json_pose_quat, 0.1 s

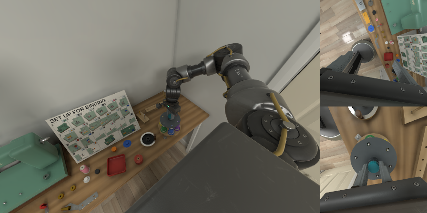R 448 -410 134, 0 0 -100, 100 -3 0, 29. L 379 280 482, 0 0 -100, 78 -62 0, 110. Base. Camera 112 -50 746, 53 -43 -73, -63 -78 0
{"right": {"position": [0.448, -0.410, 0.134], "rotation": [0.001, 0.716, 0.698, -0.001], "gripper": 0.029}, "left": {"position": [0.379, 0.280, 0.482], "rotation": [0.001, 0.900, 0.436, 0.001], "gripper": 0.110}, "base": [0.000, 0.000, 0.000]}

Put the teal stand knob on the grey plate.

{"right": {"rotation": [0.001, 0.860, 0.511, -0.002], "gripper": 0.018}, "left": {"position": [0.380, 0.280, 0.482]}}
